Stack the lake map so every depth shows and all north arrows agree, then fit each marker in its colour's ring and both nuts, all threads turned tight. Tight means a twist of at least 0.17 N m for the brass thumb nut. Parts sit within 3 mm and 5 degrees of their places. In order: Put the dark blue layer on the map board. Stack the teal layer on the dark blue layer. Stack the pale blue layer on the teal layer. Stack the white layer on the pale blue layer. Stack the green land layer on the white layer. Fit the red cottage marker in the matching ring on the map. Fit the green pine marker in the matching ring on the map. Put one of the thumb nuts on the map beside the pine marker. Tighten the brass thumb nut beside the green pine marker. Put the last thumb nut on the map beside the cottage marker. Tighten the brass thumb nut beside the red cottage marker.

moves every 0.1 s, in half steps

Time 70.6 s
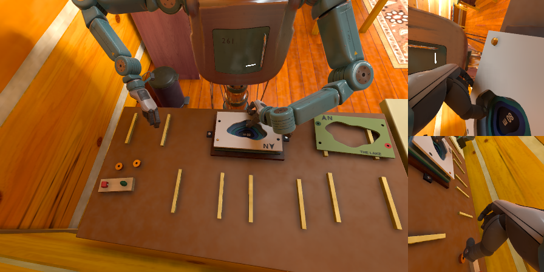C562 R434648342485588456565475428033t516514609i516580609m506544574e389581435 L528670357443582510486503401019t517477607i517431608m506455563e609628363

L499506502
L498506499
L500506500
L500506500
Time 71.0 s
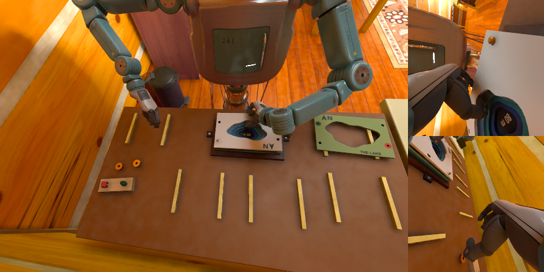C562 R434648342485588456565475428033t516514609i516580609m506544574e389581435 L528671357443582510486503401019t517477607i517431608m506455563e608628363

hold
L500502500
hold
hold
L500494500501500502500
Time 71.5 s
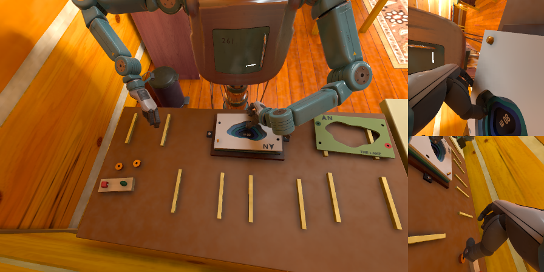C562 R434648342485588456565475428033t516514609i516580609m506544574e389581435 L528671357443582510486503401019t518477607i517431608m506455563e608629363

L501488498501500504500
L501486498500500506500
L500486500500500506500e509492498
L500492500
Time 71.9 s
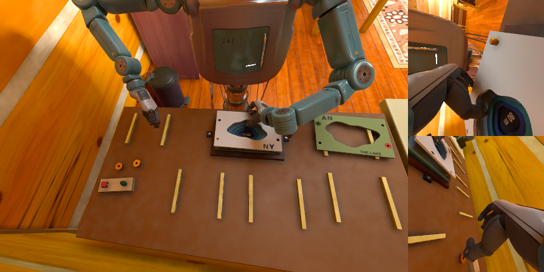C562 R434647342485588456565475428033t516514609i516580609m506544574e389581435 L528669357440579511486503401019t518477607i517431608m506455563e610628363

hold
hold
L500500500498500491500
L501500502496500484500
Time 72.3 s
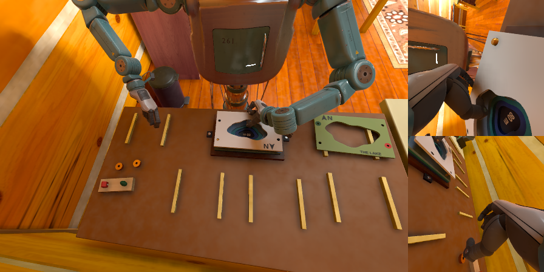C562 R434648342485588456565475428033t516514609i516580609m506544574e389581435 L528669356443581510486503401019t518477607i517431608m506455563e609627362

L499502502497500487500
L498504499
L498506499
L501506498
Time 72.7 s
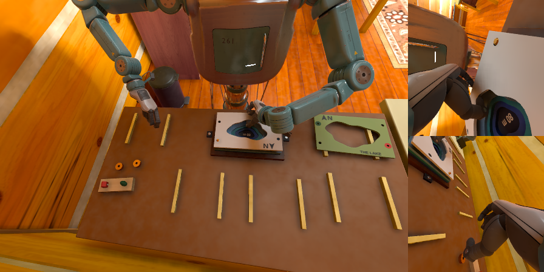C562 R434648342485588456565475428033t516514609i516580609m506544574e389581435 L528670357446584510486503401019t518477607i517431608m506455563e608627361

L501506498
L501504498
L500506500
L501506502
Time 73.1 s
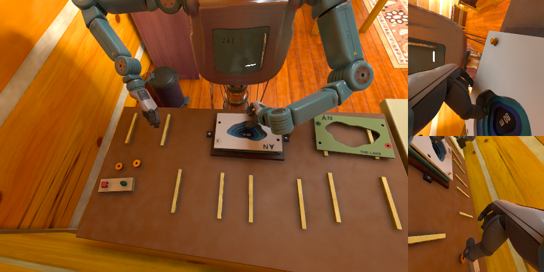C562 R434648342485588456565475428033t516514609i516580609m506544574e389581435 L528671356446584510486503401019t518477607i517431608m506455563e608627362

L499504502t498489497
L500502500
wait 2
Lt499492497i502510495
L499500498t500497499i501504499
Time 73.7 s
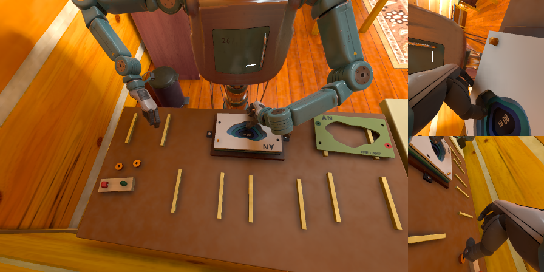C562 R434648342485588456565475428033t516514609i516580609m506544574e389581435 L528671356446584510487503401019t517477607i517431608m506455563e608627362

Lt500501500i500499500
L501498498t500502500i500499500
L501490498t499502500i500498500
L501478498t499502500i500498500
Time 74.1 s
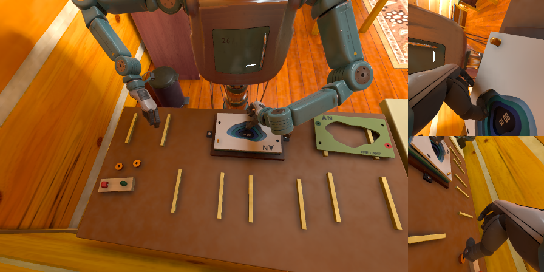C562 R434647342485588456565475428033t516514609i516580609m506544574e389581435 L528670356446584510487503401022t517479607i517429608m506455563e608627362

L500460500t499503500i499497500
L500448500t499501500m500501503
L500456500t500500499m500501506
L500470500m500500506
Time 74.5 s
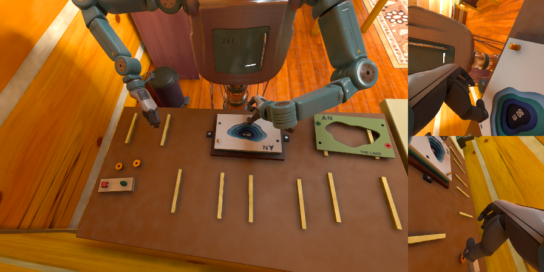C562 R434647342485588456565475428033t516514609i516580609m506544574e389581435 L528662356446584509487503401025t516481607i516426608m506456566e608624360

Lm500500506
L500496500m500500505
Li500500499
Lm500500502
L502500501t499503500i499497499
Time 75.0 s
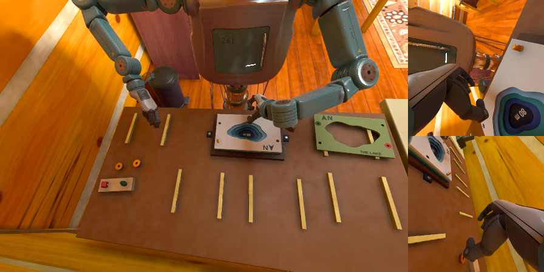C562 R434648342485588456565475428033t516514609i516580609m506544574e389581435 L528660356446584510487503401024t517480606i516426607m506456573e608624359

L508494500501502498500t499504500i499496500m500500501
L519488499500502494500
L538478497497500489500i500498500
L557468496494500484500t500501500
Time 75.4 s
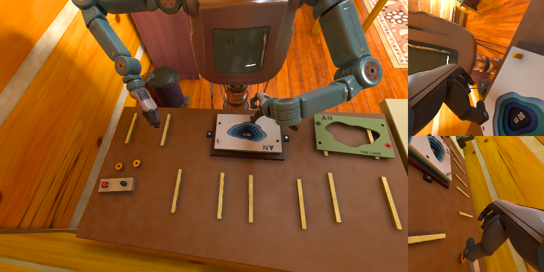C562 R434648342485588456565475428033t516514609i516580609m506544574e389581435 L532657356450586509486502401030t516484607i516422607m506456574e611622359

L578464495488500476500e550456498
L592464495481498470500
L599472495473496468500
L603482494465496468500
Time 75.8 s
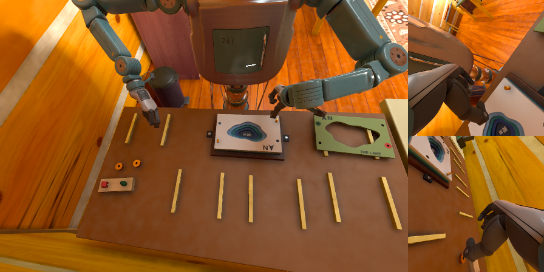C562 R434648342485588456565475428033t516514609i516580609m506544574e389581435 L549651354465594499487494401030t516484607i516422607m506456574e623612360

L603490494459494467500
L603494494459494467500
L603496494469496467500e557454535
L605498492482496466500e551454534
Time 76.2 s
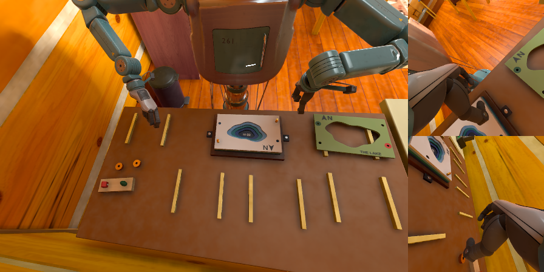C562 R434647342485588456565475428033t516514609i516580609m506544574e389581435 L572649352488595470486469406030t516484607i516422607m506456574e636603368

L605500492498496467500e540458529
L605502494512498468500e529458522
L605504494525498467500e520452511
L604506496531496469500e509462504
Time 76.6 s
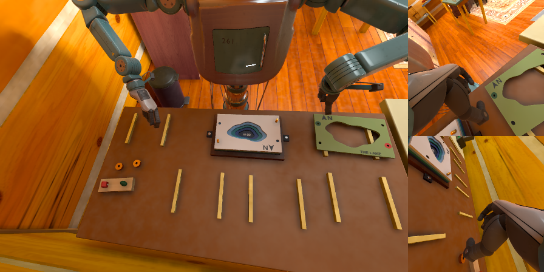C562 R434648342485588456565475428033t516514609i516580609m506544574e389581435 L595649350511595471481473406030t516484607i516422607m506456574e643594373

L603512494531494469500e506468502
L600524495527496468500e499476496
L592544495520498470500e494482490
L582562496515498475500e489490485
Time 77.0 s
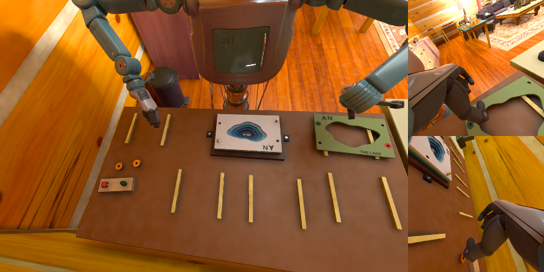C562 R434647342485588456565475428033t516514609i516580609m506544574e389581435 L620655350535593493481500402030t516484607i516422607m506456574e644588372

L565570496507498479500e483504479
L550568497502500484500e486514484
L532552498501502490500
L517532498500502494500
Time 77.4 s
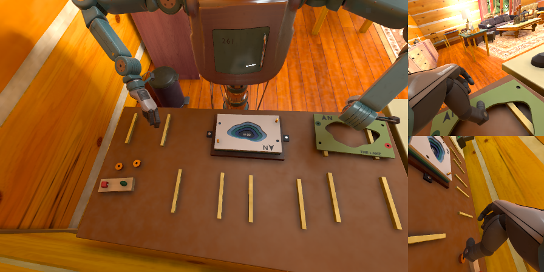C562 R434648342485588456565475428033t516514609i516580609m506544574e389581435 L631667349546589498482506402030t516484607i516422607m506456574e641590369

L506516500
hold
hold
hold
L498510499
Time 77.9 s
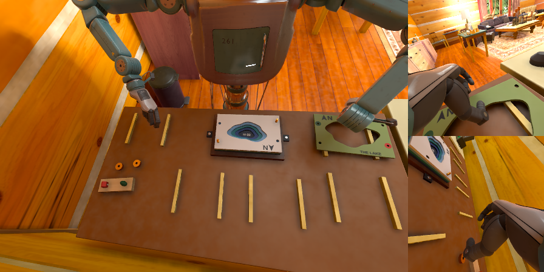C562 R434647342485588456565475428033t516514609i516580609m506544574e389581435 L633670349547588497482506402030t516484607i516422607m506456574e641591369

L498522501
L498534501
L498538501498500499500
L498534501
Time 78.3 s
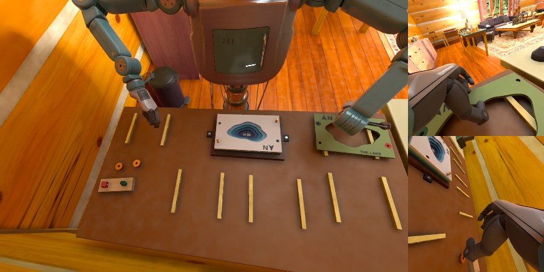C562 R434647342485588456565475428033t516514609i516580609m506544574e389581435 L632675349548588497482506402030t516484607i516422607m506456574e639594367

L499524502
L500512500
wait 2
L500500500
Lt500498499i500503500
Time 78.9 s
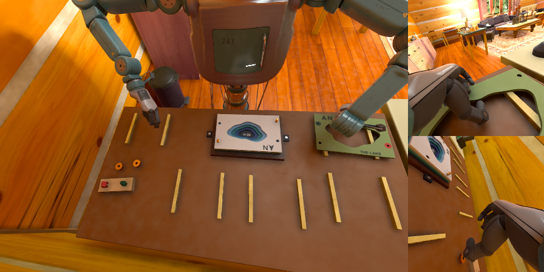C562 R434648342485588456565475428033t516514609i516580609m506544574e389581435 L632680349548588496482505402030t516484607i516422607m506456574e638596367

Lt500495499i500505500
L500500500502498501500
Lt501496500i501505500
Lt501497500i501505500
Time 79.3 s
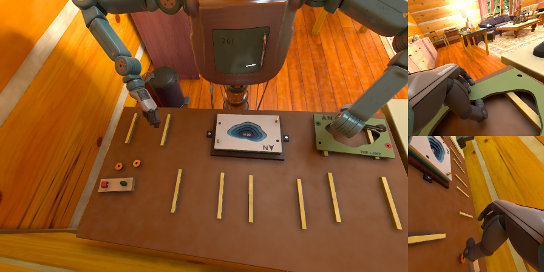C562 R434648342485588456565475428033t516514609i516580609m506544574e389581435 L632680350547588497483506402023t516480606i517427607m506456574e638596367

Lt501499500i500499500
Lt500498500i500503499m500500499
L500496500t500494498i501508497m500500497
L500488500t500490498i502512496
L500476500t501490497m500500497
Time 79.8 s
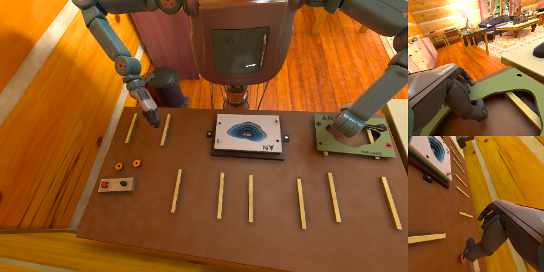C562 R434648342485588456565475428033t516514609i516580609m506544574e389581435 L632678350547588497483506402022t516479607i517429607m506456572e638596367

L500464500t501487496i502512496m500500497
L500454500m500500497
L500450500m500500497
L500460500i502511497m500500497
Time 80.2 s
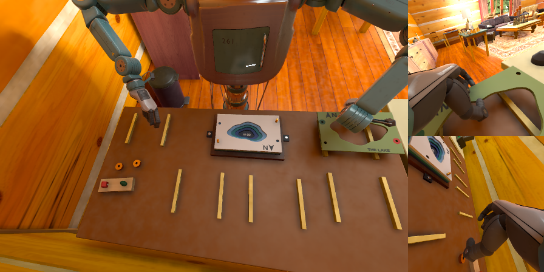C562 R434647342485588456565475428033t516514609i516580609m506544574e389581435 L632670350547588497483506402021t517479607i517430607m506456568e641592369

L500474500
Lm500500497
hold
hold
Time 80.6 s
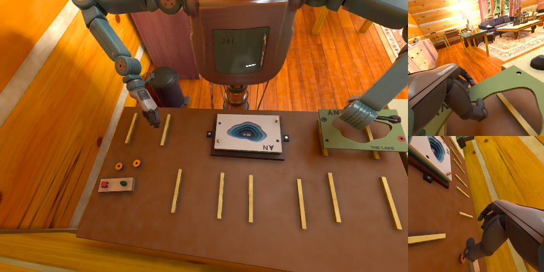C562 R434648342485588456565475428033t516514609i516580609m506544574e389581435 L632666350547588497483506402021t517479607i517429607m506456565e642590370

L494496498500496500500m500499498
L486492496498490499500
L475488492498480499500e488492484
L464484489498470499500
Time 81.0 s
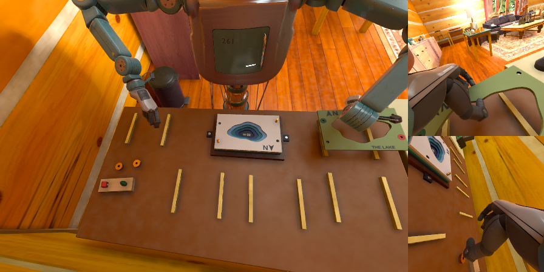C562 R434648342485588456565475428033t516514609i516580609m506544574e389581435 L630665349548588500490506401022t517479607i517429607m506455563e640590368

L452478486496460499500
L444474484496454499500
L442476483496450499500
L440482483496450499500
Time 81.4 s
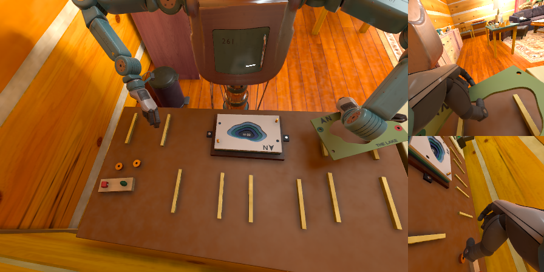C562 R434647342485588456565475428033t516514609i516580609m506544574e389581435 L618660346546588514523503403022t517479607i517429607m506455563e636590364

L440486483496450499500
L440490483496450499500
L440494483496448499500e487500488
L442496483496448499500e490498491
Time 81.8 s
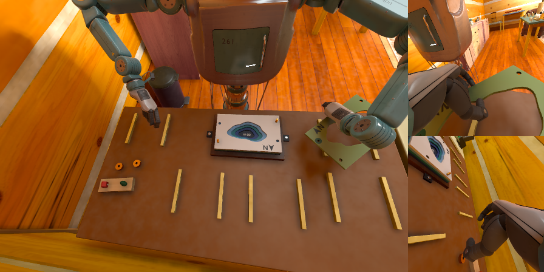C562 R434647342485588456565475428033t516514609i516580609m506544574e389581435 L605658343539588528557501418022t517479607i517429607m506455563e633590361

L442496483496450501500
L442496483496450501500
L442496483496450499500
L442498483496448499500
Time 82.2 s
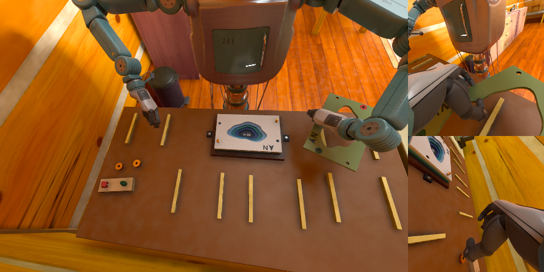C562 R434648342485588456565475428033t516514609i516580609m506544574e389581435 L592657340527588538583498444022t517479607i517429607m506455563e632591360

L442498485498448499500
L444496485498448501500e512496509
L444496485496450501500e512492509
L444498485496450499500
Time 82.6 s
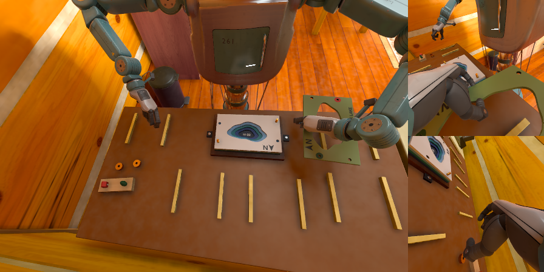C562 R434647342485588456565475428033t516514609i516580609m506544574e389581435 L579656337512589544598498479022t517479607i517429607m506455563e634591362

L443502487498450499500
L443502487498448501500
L444502485496448501500
L443502487496448499500e509492506
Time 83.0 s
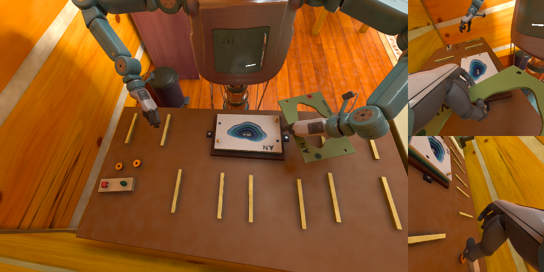C562 R434648342485588456565475428033t516514609i516580609m506544574e389581435 L566657334495590544599497517022t517479607i517429607m506455563e637591365

L443502487498448499500e509486506
L441502487498448499500e502486501
L441504487496450499500e497480495
L443504489496452499500e489470487
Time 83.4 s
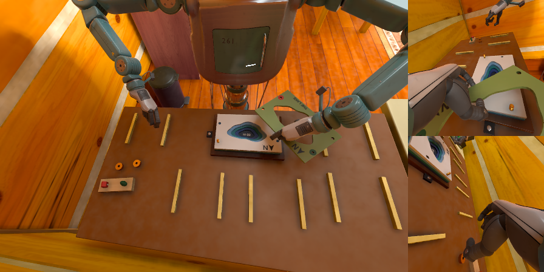C562 R434647342485588456565475428033t516514609i516580609m506544574e389581435 L554658331480590538585497552022t517479607i517429607m506455563e637588365

L453500490498458501500e484468483
L461498492499466502500e478458480
L469502494500470500500e469460475
L468502496500470500500e476476481
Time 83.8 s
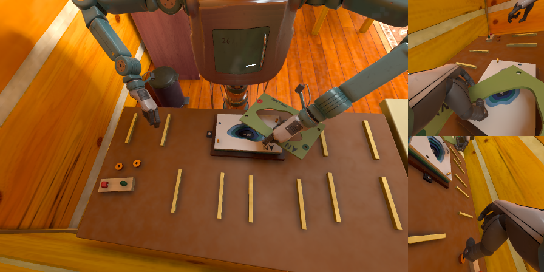C562 R434647342485588456565475428033t516514609i516580609m506544574e389581435 L545658329471591531571498571022t517479607i517429607m506455563e632580360

L466504495500470500500
L464506495499470502500
L465506491499468502500
L458512487498460499500
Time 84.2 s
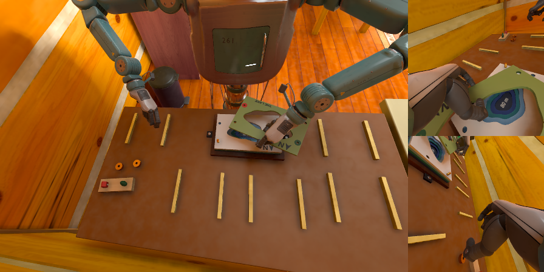C562 R434648342485588456565475428033t516514609i516580609m506544574e389581435 L538659328465591524554499584022t517479607i517429607m506455563e630587359

L447518488498454499500
L449522489498456501500
L459520491499462502500
L470516494499474502500
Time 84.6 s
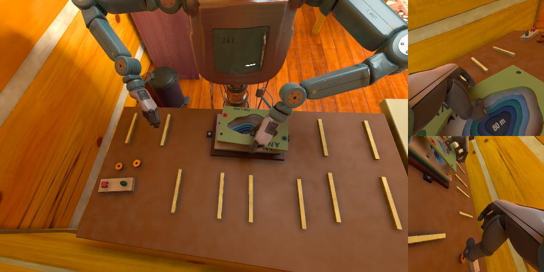C562 R434648342485588456565475428033t516514609i516580609m506544574e389581435 L527663325459591511527500596022t517479607i517429607m506455563e622601356

L482510497499484502500
L492504498
hold
hold
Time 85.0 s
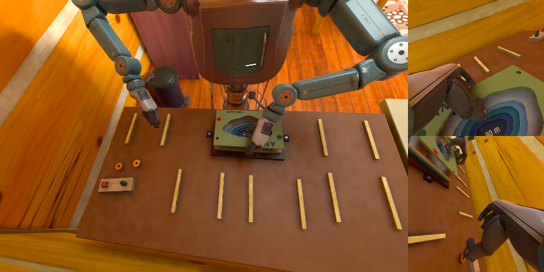C562 R434648342485588456565475428033t516514609i516580609m506544574e389581435 L524665324457590507516500599022t517479607i517429607m506455563e619605355

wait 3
L502500501501500498500t501487494i501510497
hold
hold
L499504502
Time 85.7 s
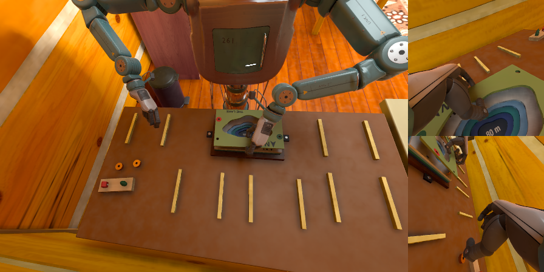C562 R434648342485588456565475428033t516514609i516580609m506544574e389581435 L524665324458591507516500599021t517478607i517429608m506455563e619604355

L499506502
L499508502498502499500
L500508500
L500506500
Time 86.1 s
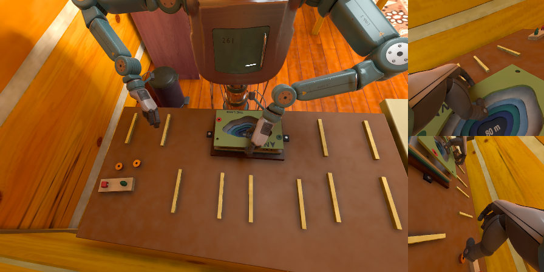C562 R434648342485588456565475428033t516514609i516580609m506544574e389581435 L524666325458591507517501599021t517478607i517429608m506455563e619606355

L500504500501500498500
hold
L500502500
L500504500
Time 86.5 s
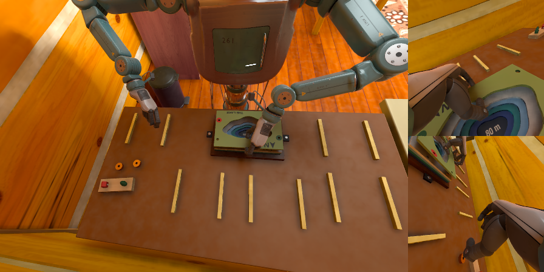C562 R434648342485588456565475428033t516514609i516580609m506544574e389581435 L524667325459591506517501598021t517478607i517429608m506455563e619606355

L499504502
L499504502
L498504499
L498502499
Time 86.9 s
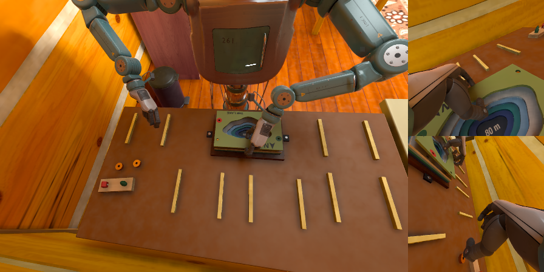C562 R434648342485588456565475428033t516514609i516580609m506544574e389581435 L524668325459591506517501598021t517478607i517429608m506455563e618606355

hold
hold
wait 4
L500500500498500499500
L500502500496500499500
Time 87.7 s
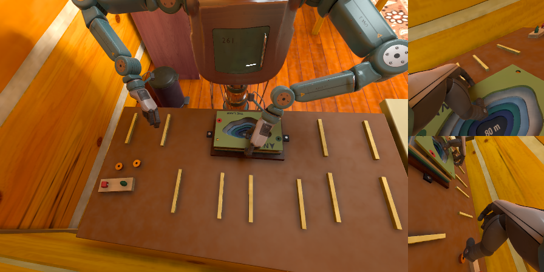C562 R434648342485588456565475428033t516514609i516580609m506544574e389581435 L524668325459591506518502598021t517478607i517429608m506455563e618607355

L502504501
L502506501
L500506500
L499506502
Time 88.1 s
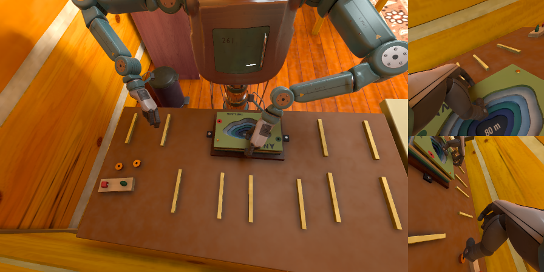C562 R434648342485588456565475428033t516514609i516580609m506544574e389581435 L524670325460591505518502598021t517478607i517429608m506455563e618608356

L498504501
L498504499
hold
L500502500
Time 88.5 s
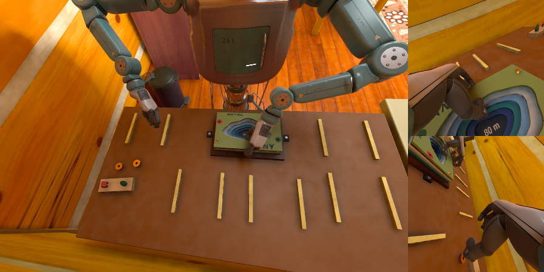C562 R434647342485588456565475428033t516514609i516580609m506544574e389581435 L524670325460591505518502598021t517478607i517429608m506455563e618608356

hold
L500500500
Lt499488495i502512496
hold
L500500500498500499500t500491497i502509498
Lt500497499i501503499
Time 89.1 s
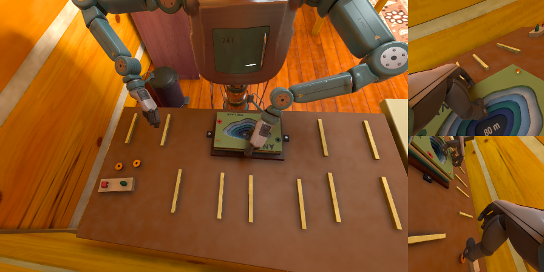C562 R434648342485588456565475428033t516514609i516580609m506544574e389581435 L524670325460591505517503598021t517478606i517429608m506455563e618608356

L501500504t501501500i500499500
Lt500502500
Lt500503500i499498500
L499492502t500503500i500498500
